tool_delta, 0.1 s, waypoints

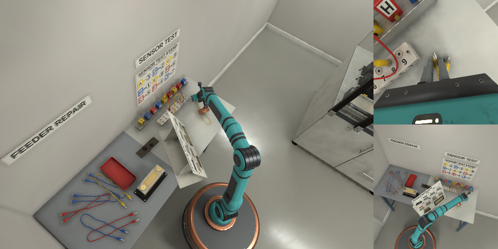R 255 1318 1039, -24 87 43, 88 0 48, 13. Camera 1339, 13 85 51, 99 -15 0

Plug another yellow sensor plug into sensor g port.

R524498450498508489487
